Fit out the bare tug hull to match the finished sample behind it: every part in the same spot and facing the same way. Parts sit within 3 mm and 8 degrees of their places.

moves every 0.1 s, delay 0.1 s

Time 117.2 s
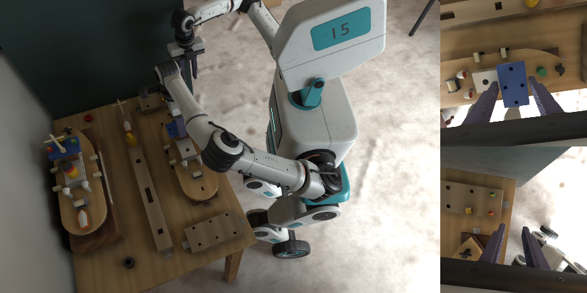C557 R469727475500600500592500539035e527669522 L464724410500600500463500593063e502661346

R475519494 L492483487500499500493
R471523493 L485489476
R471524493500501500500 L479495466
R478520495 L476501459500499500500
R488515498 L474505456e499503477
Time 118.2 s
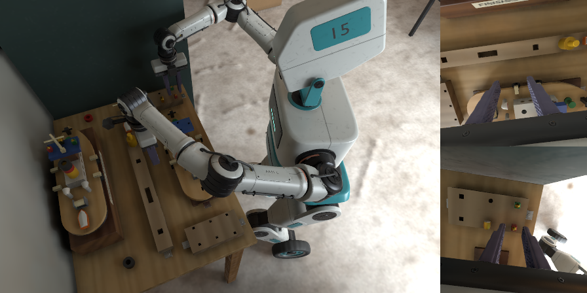C557 R453742471500600500593500538035e515672513 L443720376500600500461500592056e501663329

L473507457499499501500
L475508459499499501500
L478508463
L483510473500499500500
L489510484
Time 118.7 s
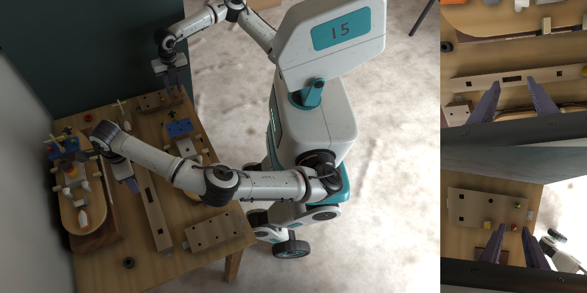C557 R453742471500600500593500538035e515672513 L430724354500600501459500591056e499669327

L495506493
L499501498499500501500
L500500500
hold
R500501500500500500488
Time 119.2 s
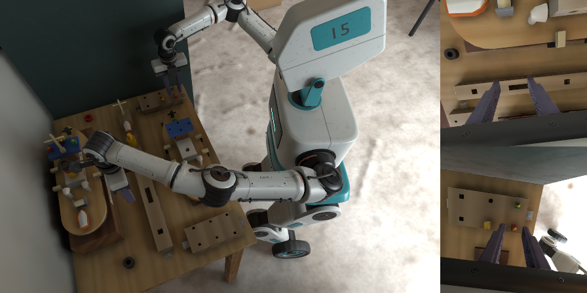C557 R453742471500600500593500538035e515672513 L427726349500600500459500591056e498672328

R500506500e500499500
R501512501e500501501
R501515501
R500515500
R500511500
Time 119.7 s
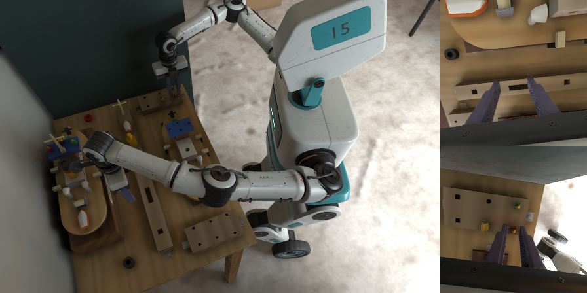C557 R453746471500600500593500538023e515673514 L427726349500600500459500591056e498671328

R500505500
R500502500
hold
R500500500500500500477
hold
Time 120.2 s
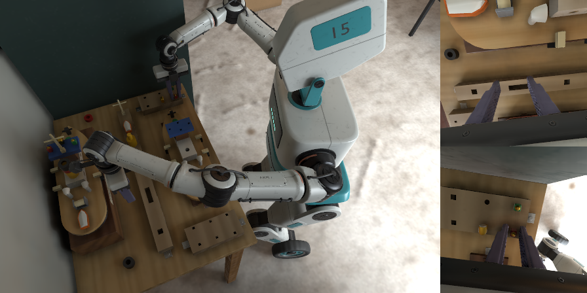C557 R453749471500600500593500538023e514674514 L427726349500600500459500591056e498671328

hold
hold
hold
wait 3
R500493500
R500486499
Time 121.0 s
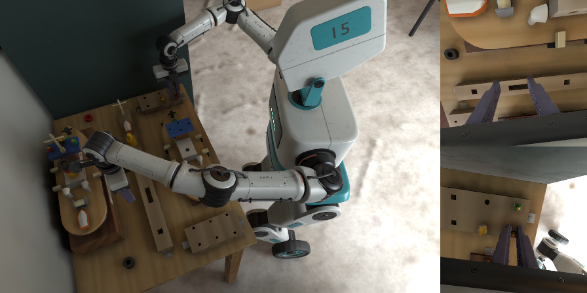C557 R453749471500600500593500538012e514674514 L427726349500600500459500591056e498671328

R500478494
R501474488
R501473477
R501473466
R501475459e488482475
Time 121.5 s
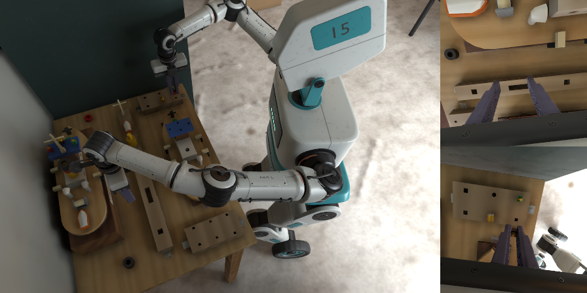C557 R454738465500600500593500538012e513670511 L427726349500600500459500591056e498671328

R501478455
R501479454
R501479455
R501480455
R502480454
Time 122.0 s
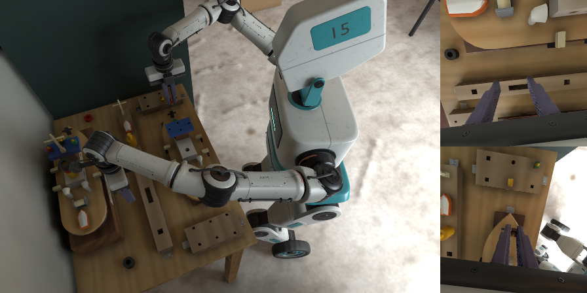C557 R454725441500600501593500538012e506662495 L427726349500600500459500591056e498672328

R501480454e492487463
R501480455500501500500e495487462
R502482458
R501486463
R501493472
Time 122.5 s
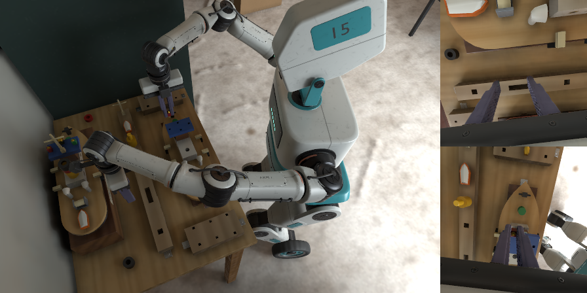C557 R455714417500600501593499537012e502656475 L427726349500600500459500591056e498671328

R500499481
R500501491
hold
hold
hold
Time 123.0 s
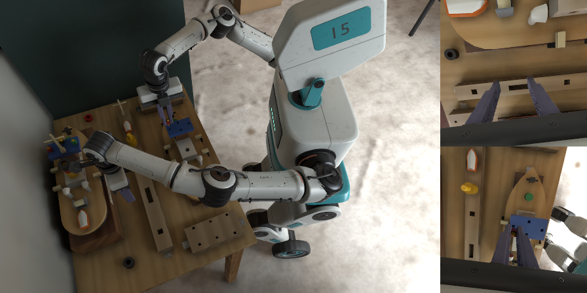C557 R456713408500600501593500537012e501655467 L427726349500600500459500591056e498672328

hold
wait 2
R500506499
R501512498499500500500
R501513499
R500509500
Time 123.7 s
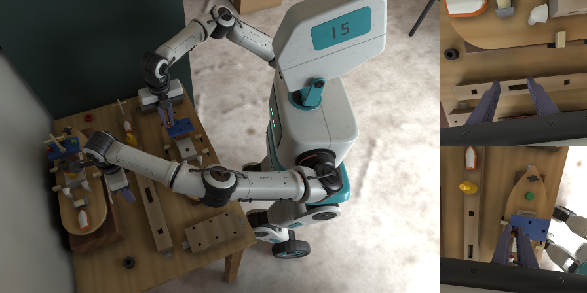C557 R456716408500600500593500537012e500656468 L427726349500600500459500591056e498672328

R500506500
R500506500
R500506500
R500505500
hold
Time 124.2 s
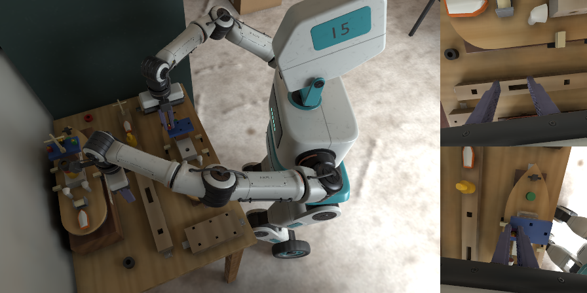C557 R456719408500600500593500537012e500658469 L427726349500600500459500591056e498672328

R500501500
hold
hold
R500502500
R500505500500499500510
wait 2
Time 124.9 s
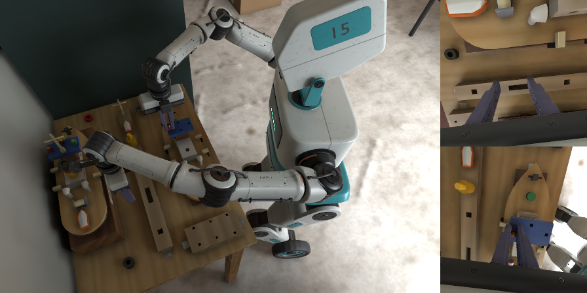C557 R456721408500600500593500537012e499658469 L427726349500600500459500591056e498672328

hold
R500499500
R500493500
R500485500
R500481503
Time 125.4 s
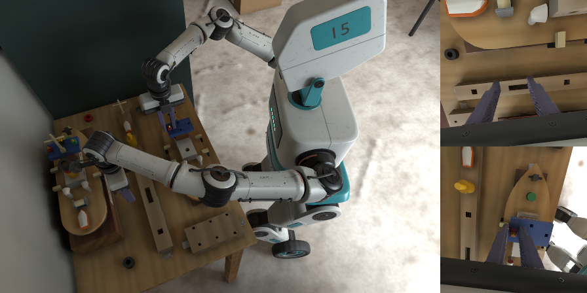C557 R456720408500600500593500538022e499658469 L427726349500600500459500591056e498672328

R499482509501500501513
R498489519502500501500
R497498530e505496519
R496508541502500501500
R496514547503500501500
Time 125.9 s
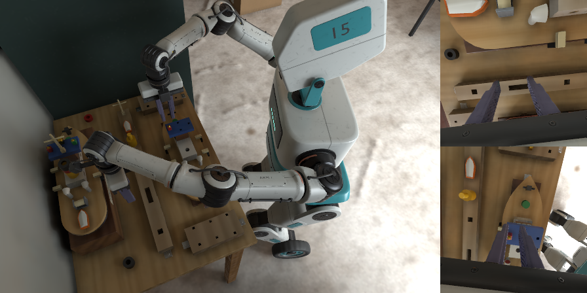C557 R455713416499600501593500538028e502655473 L427726349500600500459500591056e498672328

R496518549504500501500
R495520549503500501500
R495520549503500501500
R495519550504500501500e511507529
R495519550504500501500e512507527
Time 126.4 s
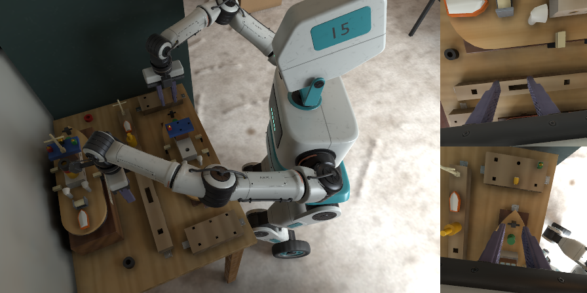C557 R452723442497600507593501538035e506660492 L427726349500600500459500591056e498672328

R495519549503500501500e511510526
R496519549503500501500e512512526
R496519549503500501500e512511523
R496519546503500501500
R496519541503500501500
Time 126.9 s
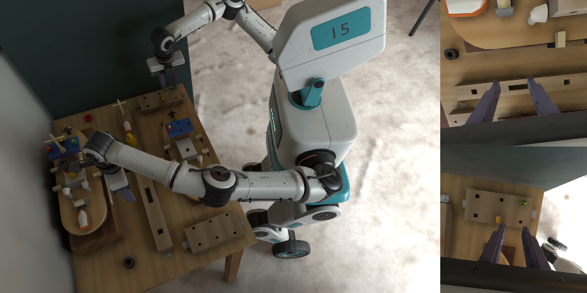C557 R450733469495599512592500538035e512665507 L427726349500600500459500591056e498672328

R497517529503500501500
R498514518
R499507508
hold
hold
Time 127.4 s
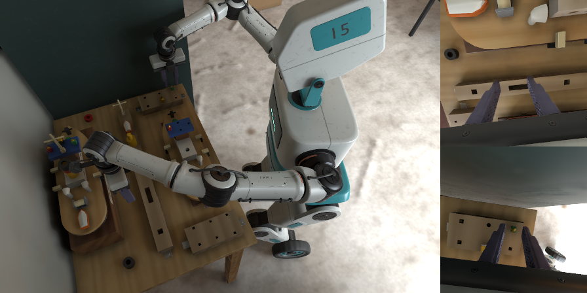C557 R448741483494599516592500538035e516670513 L427726349500600500459500591056e498672328

hold
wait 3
R500506500500500500488
R500513500
R501516501
R501514500
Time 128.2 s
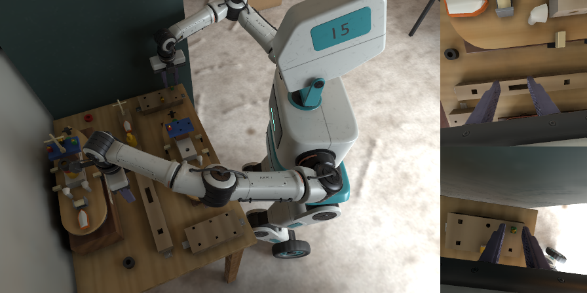C557 R448743483493599516592500538035e515671513 L427726349500600500459500591056e498672328

R500510500
R500506500
hold
hold
R500500500500500500477
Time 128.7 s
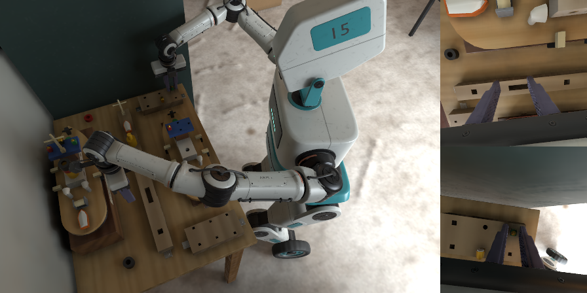C557 R448749483493599516592500538023e515672513 L427726349500600500459500591056e498672328

hold
hold
hold
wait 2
R500492500
R500484499
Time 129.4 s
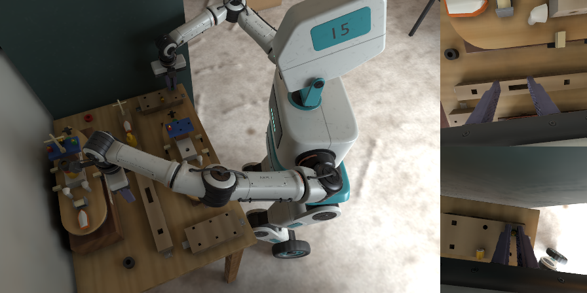C557 R448749483493599516592500538012e515673513 L427726349500600500459500591056e498672328

R503479492
R506478483
R510477471e497484489
R513478461e494482484
R515478455e492483481
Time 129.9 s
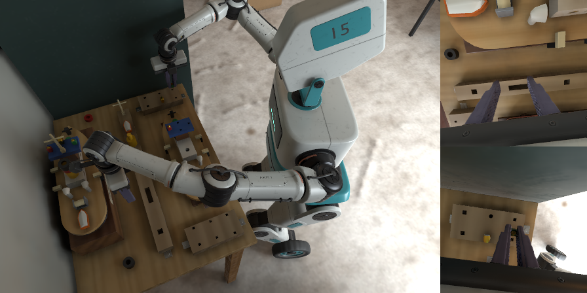C557 R451738476493599516592500538012e515667511 L427726349500600500459500591056e498672328

R516478453e492484479
R517478452e492483476
R517478452
R517479453500501500500
R516479453
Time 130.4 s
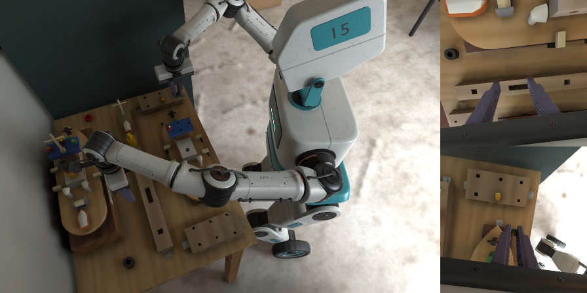C557 R460726450493598516593500538012e511658499 L427726349500600500459500591056e498672328

R516479452
R516479453e495484466
R515480455e498485466
R514483459e498488468
R511492469e498494476
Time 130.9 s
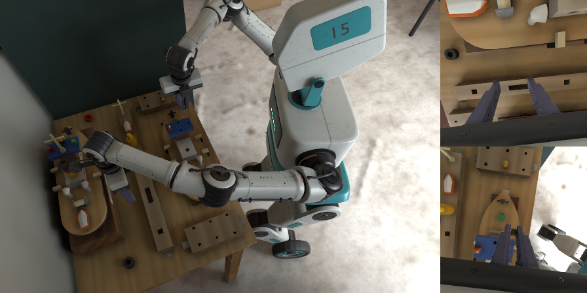C557 R469714425493598517593500537012e507649480 L427726349500600500459500591056e498672328

R507498480e499497485
R503501490
hold
R500500500
hold
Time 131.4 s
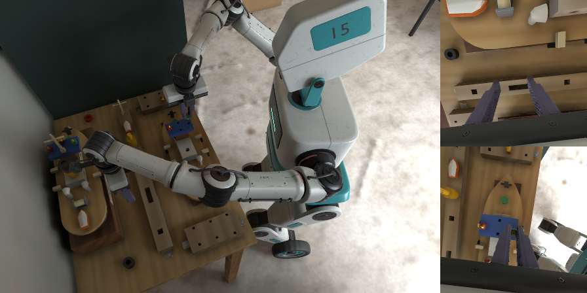C557 R472712415493598516593500537012e507648473 L427726349500600500459500591056e498672328

hold
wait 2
R500507499
R501512498499500499500
R501512499
R500509500
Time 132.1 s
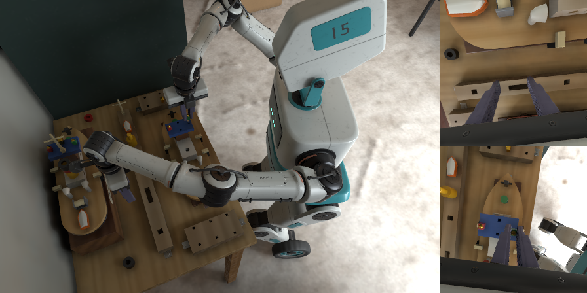C557 R472715415494599516593500537012e506649473 L427726349500600500459500591056e498672328

R500507500
R500505499
R500505500
R500505500
R500503500
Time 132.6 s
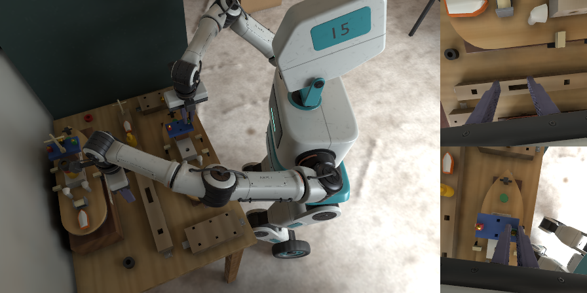C557 R472719415494599515593500537012e505650473 L427726349500600500459500591056e498672328

hold
hold
R500502500
R500505500500500500510
hold
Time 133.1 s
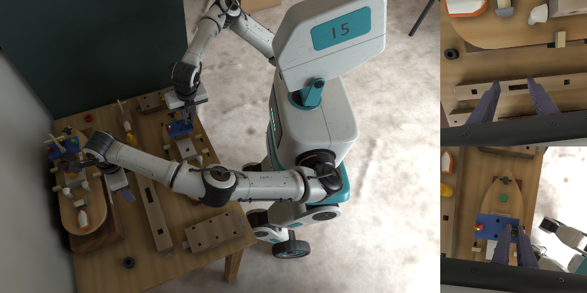C557 R472720415494599515593500537012e505651474 L427726349500600500459500591056e498672328

hold
hold
hold
hold
R500499500
R500492500
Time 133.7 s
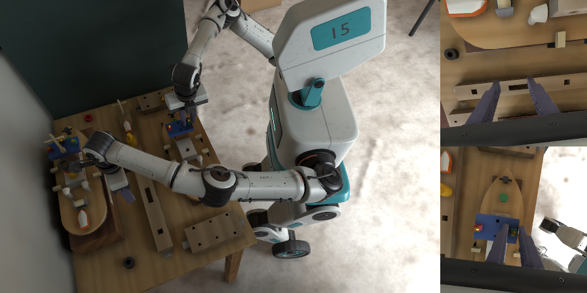C557 R472721415494599515593500537022e505651474 L427726349500600500459500591056e498672328

R500485500
R498481503
R495482508499500500516
R489490517
R483499526498500499500
